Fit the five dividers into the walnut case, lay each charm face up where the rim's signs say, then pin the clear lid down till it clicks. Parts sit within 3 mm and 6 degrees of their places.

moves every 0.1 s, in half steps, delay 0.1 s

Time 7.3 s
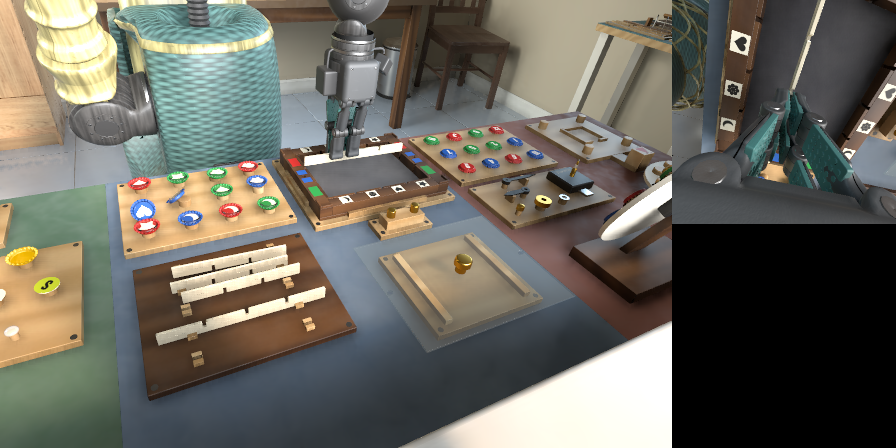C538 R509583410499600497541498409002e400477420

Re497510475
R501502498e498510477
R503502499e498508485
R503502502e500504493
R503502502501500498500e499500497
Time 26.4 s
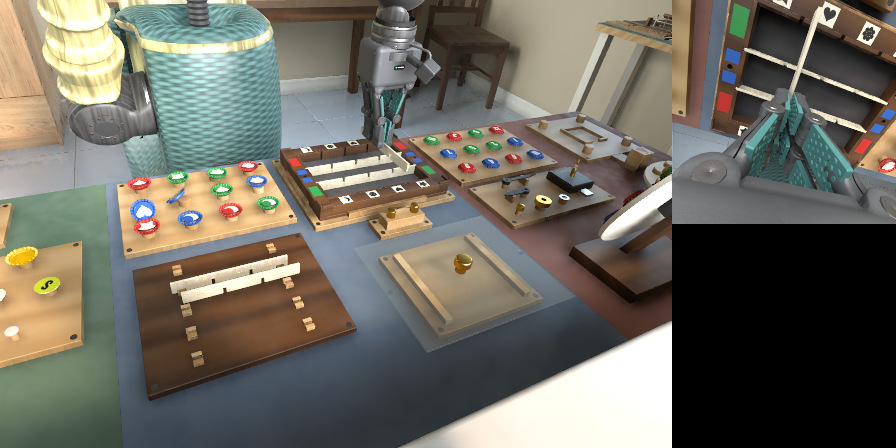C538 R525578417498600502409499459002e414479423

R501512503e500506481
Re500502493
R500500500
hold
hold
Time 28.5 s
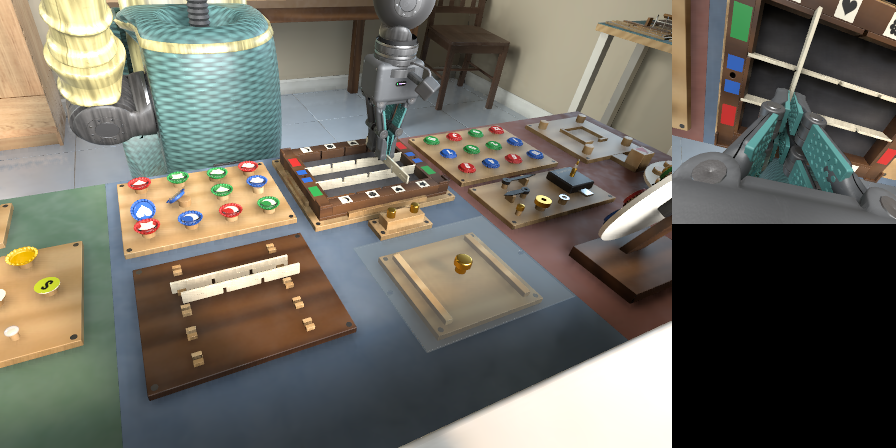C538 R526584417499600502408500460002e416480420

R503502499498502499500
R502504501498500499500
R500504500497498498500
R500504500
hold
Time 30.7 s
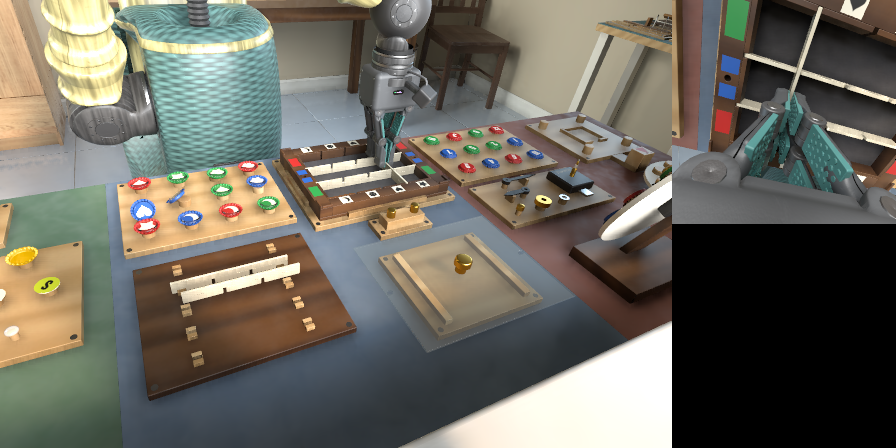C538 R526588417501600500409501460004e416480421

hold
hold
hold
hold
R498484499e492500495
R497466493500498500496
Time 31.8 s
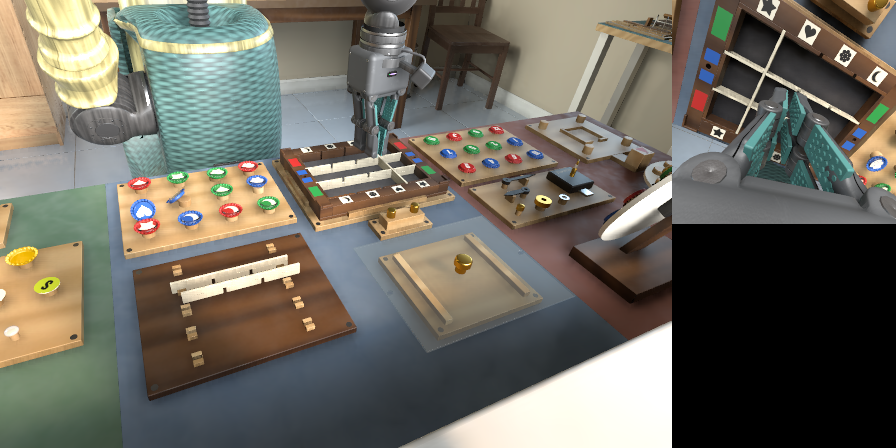C538 R517578403501600500425501433006e402484407

R438502407499440502500e426546411
R437502408499440502500e428548419
R438502407499440502500e428552426
R435502407499440502500e428554431
R437502408499438502500e431556438
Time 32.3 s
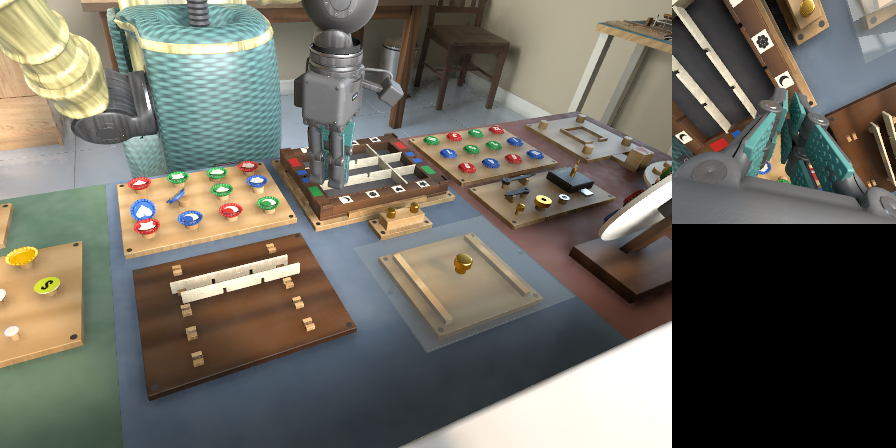C538 R499579378501600501473501404006e382498385

R438502407497438501500e434556444
R438502407497440501500e435558450
R438500407499440502500e439556454
R440500408499442502500e442554461
R441502413500456500500e450546471
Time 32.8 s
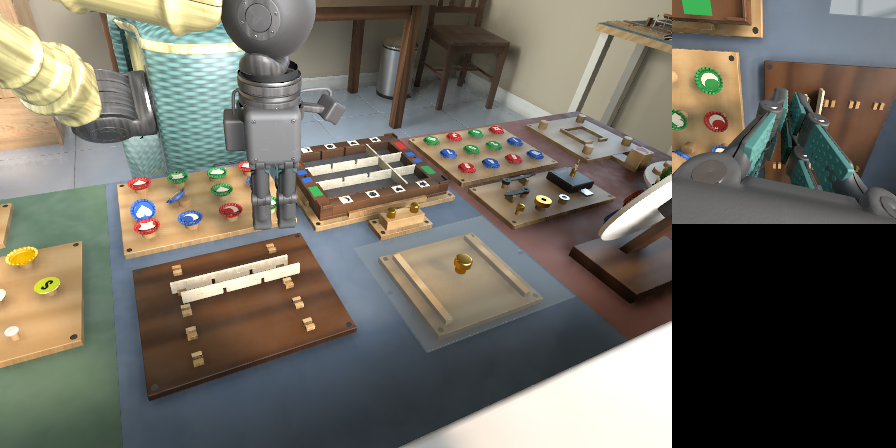C538 R482579353500600500528500404006e364513371

R448500425500472500500e458534481
R463500446499486502500e473522490
R479500466
R491500485
hold
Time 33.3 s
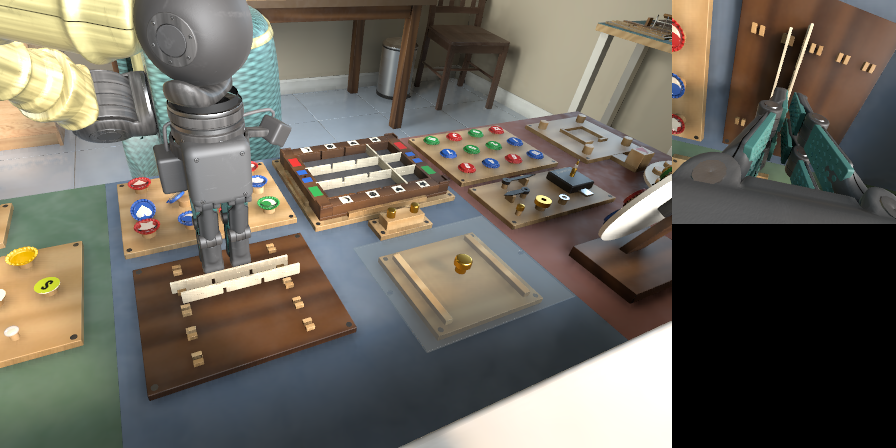C538 R473579340500600501541501409006e357519368

hold
hold
hold
R500510500
R500524500498500499500
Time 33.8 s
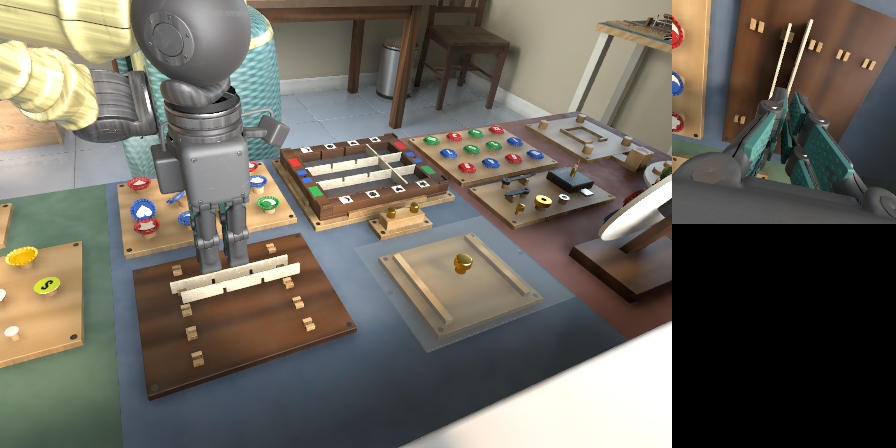C538 R473580340500600500541500409006e357519368

R501534498
R500536500
R500530500
R500522500e499512490
R500512500
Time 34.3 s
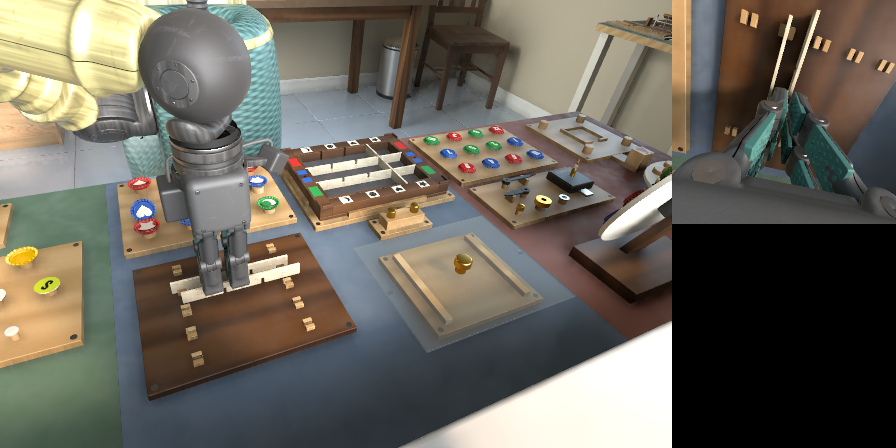C538 R473588339500600500541500409006e357522366

hold
hold
R502498501500500500494
hold
hold
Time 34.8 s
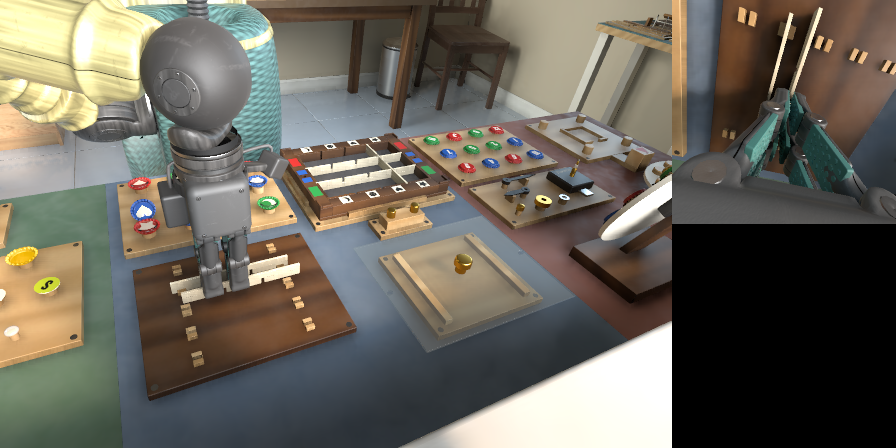C538 R473589339500600500541500409002e357522366

hold
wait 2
R502484501
R504466505500502500500
R511448521500510500500
R520444539500520500500
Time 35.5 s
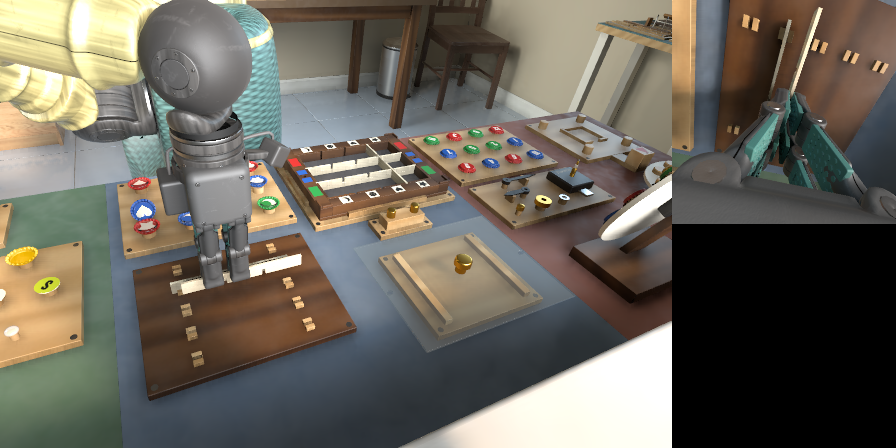C538 R474583341500600500538500407002e357519368

R536458563499538502500e531456529
R548480582501554503500
R554496591502558501500
R555498596500558500500e552444542
R554498598500558500500
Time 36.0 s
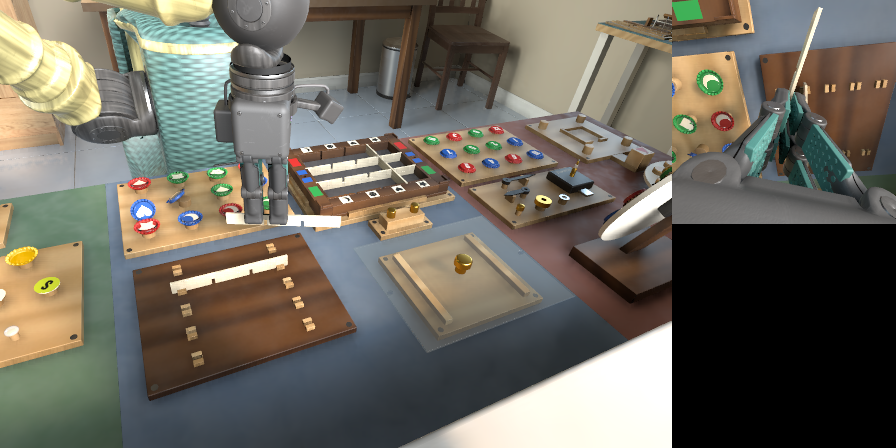C538 R487577362499600499492499400002e369505378

R554500595503558499500
R554498595503560499500
R555500596500560500500e562448563
R557500597500558500500
R555500596503558499500
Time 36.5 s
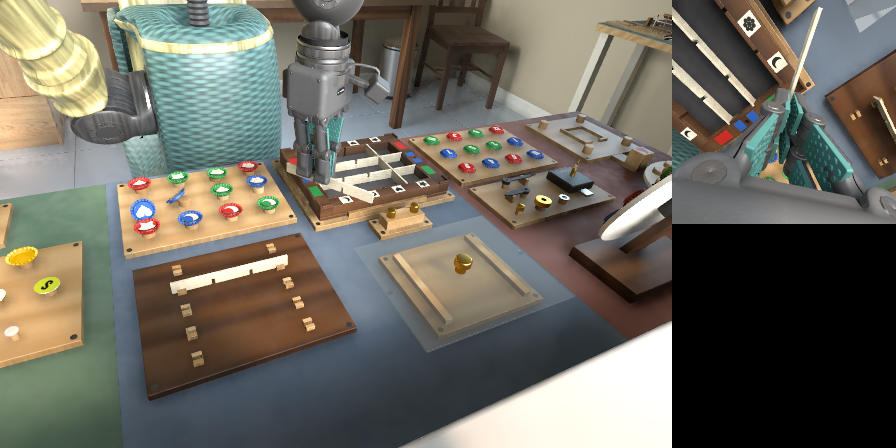C538 R501577388498600500441499419002e386490395

R554498595503558499500
R553498592500558500500e562458582
R546504581500552500500
R536510563501542498500
R522516537501524498500
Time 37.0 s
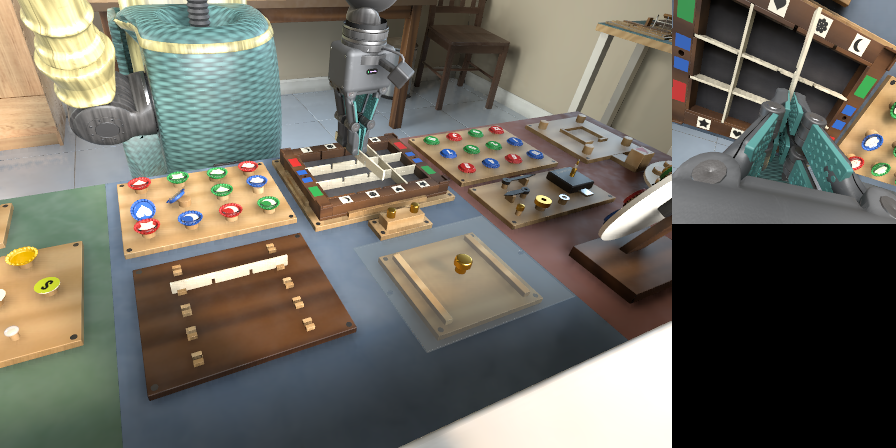C538 R514578411498600501410499457002e402479416

R509520515
R502516504
hold
hold
hold
R501504498502498501500
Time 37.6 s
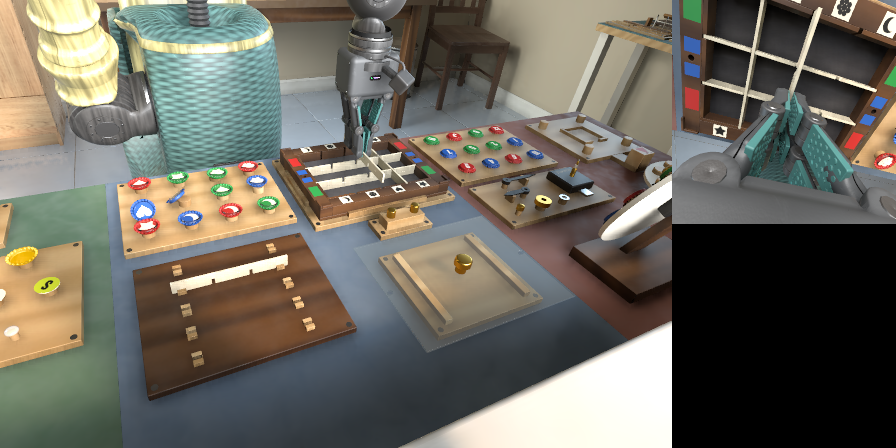C538 R515581413499600501408500460002e405479417

R501508498
R501510498
R499508502
hold
R498502499502502501500
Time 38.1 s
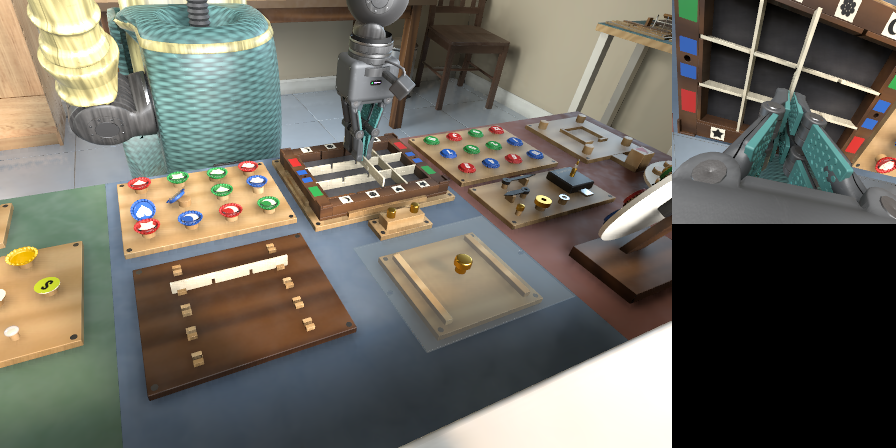C538 R515583413499600502409500459002e405480417

hold
hold
R501502498
R502502497497500501500
R502502497496498500500
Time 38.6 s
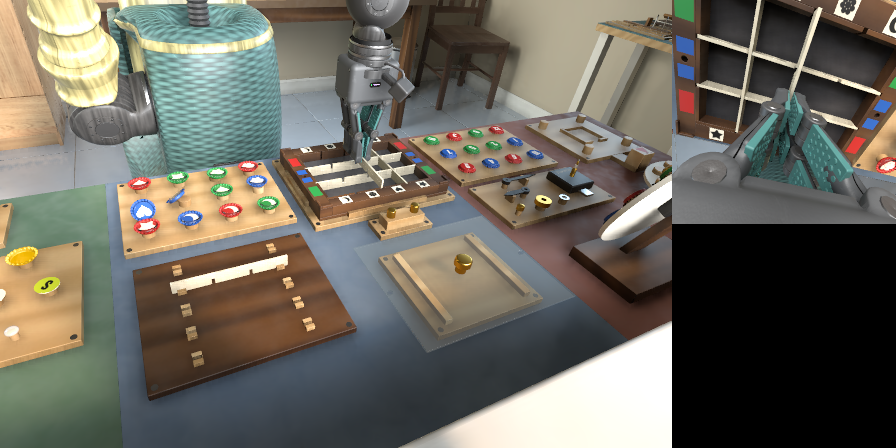C538 R515583413498600503408499460002e406480416

R500502500
R502502501498500499500
R502502501498504499500
R503502502
hold
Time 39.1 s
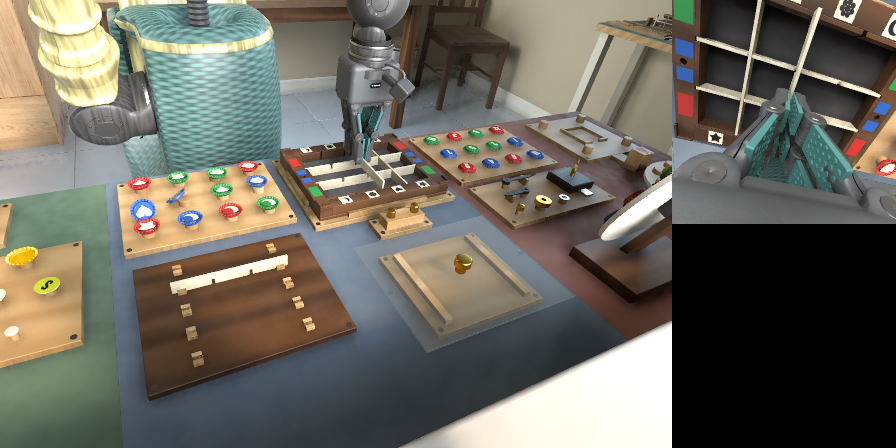C538 R516584412499600500408499460002e406479418

R502502501
R499504502498498499500
hold
hold
R500500500
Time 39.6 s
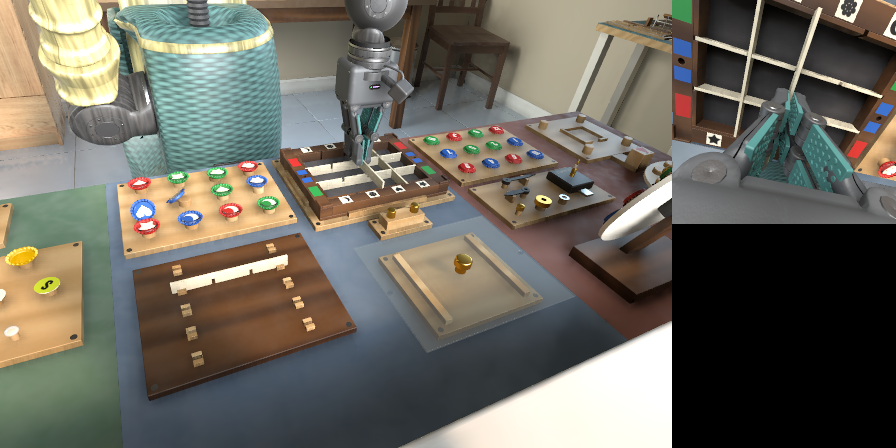C538 R516584413499600500409499460002e406479418

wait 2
R497504501e496504491
R497506501e496504491
R500506500e502502497
R504504500
R503504499
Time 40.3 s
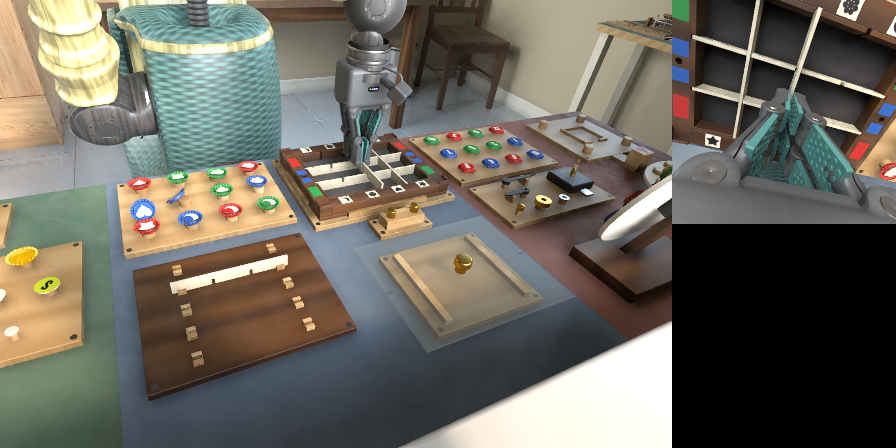C538 R516586413499600500409499460002e406480417

R497504501
R497506501
R500508500
hold
hold
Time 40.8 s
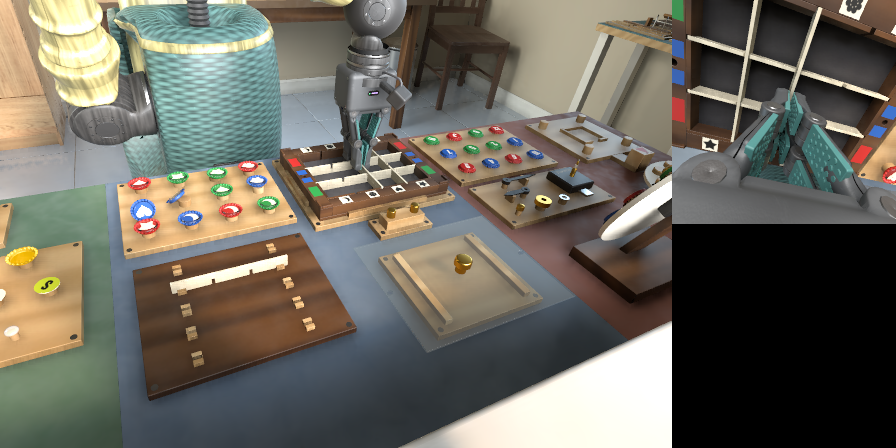C538 R515587413499600500409499460002e407480417

R500500500
hold
R502500501500500500510
R502500501500500500506
hold
hold
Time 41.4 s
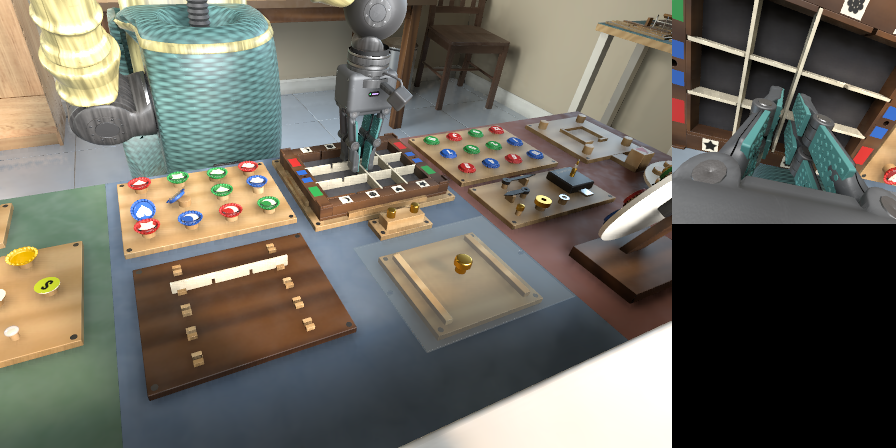C538 R516587413499600500409499460012e407480417

hold
hold
R498484499
R496470495500498500500
R486458482500490500500
R476458463500478500500
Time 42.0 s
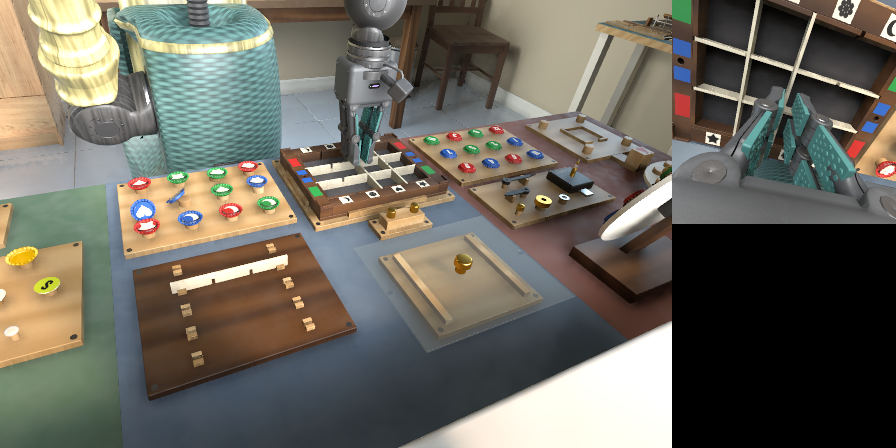C538 R514582411499600499410499457012e404479417

R462470441501462498500e439522438
R451490424500450500500e432536417
R444500413500444500500
R441500413500442500500
R443500414500444500500
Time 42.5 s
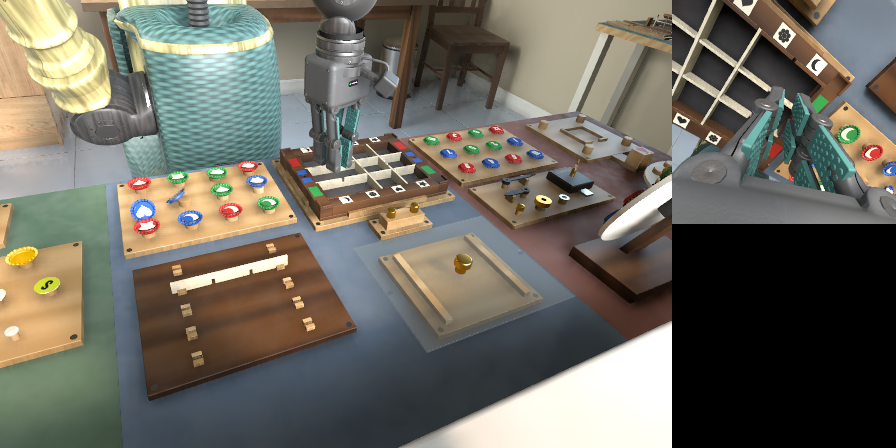C538 R501578391500600500438500422012e386488397

R444500413499444502500e433552430
R443500414499444502500e435556433
R443500414499444502500e436556441
R442500412500442500500
R444500413500442500500
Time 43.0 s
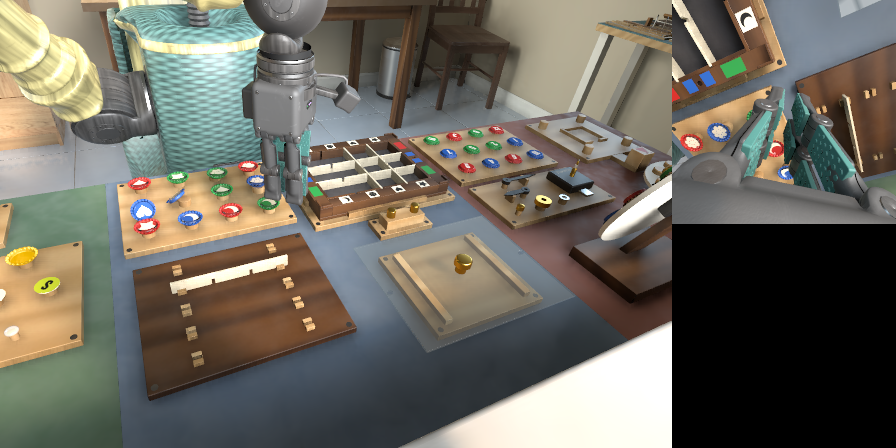C538 R486578367500600500486500401012e367504380

R443500414499444502500
R444500415499446502500e448554463
R449500423499450502500e455552467
R457502433500456500500
R473502457498470499500
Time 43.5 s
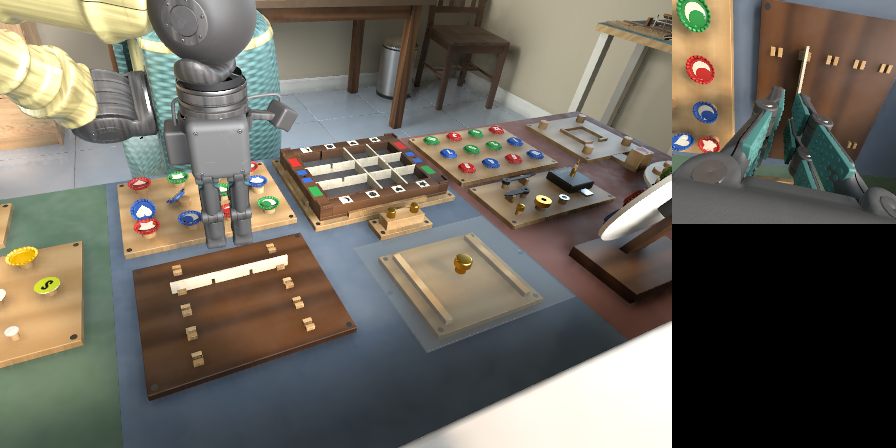C538 R471578346500600501534501406012e354517371

R486506477497484501500
R494504491
hold
R500500500500500500500
hold
R502502501
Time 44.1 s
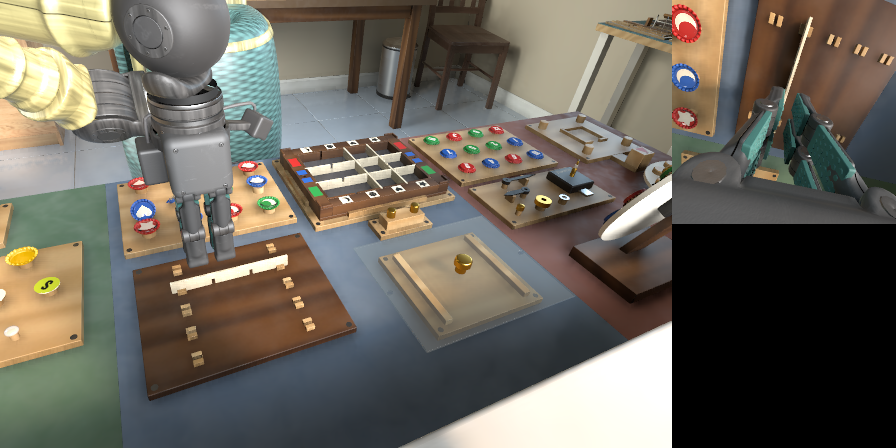C538 R469579343500600500541500409012e352519370

R502510501
R502522501
R502534501
R501536503
R499532502e497514489
